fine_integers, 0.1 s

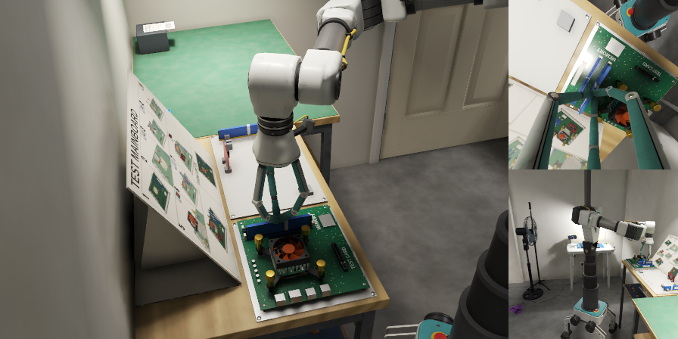R 457 165 57, 1 1 -100, -57 82 0, 0, tips 0 -3 199, 5 2 197, -2 4 197. Camera 211 796 681, 33 -73 -60, -92 -38 -6
45735,16469,5694,-9369,29894,68,0,0,-319,19852,506,163,19729,-213,351,19731

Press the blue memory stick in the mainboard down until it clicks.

45924,15975,6197,-9391,29998,-5,3142,0,1813,18963,-2132,-1243,18523,2114,-1216,18548
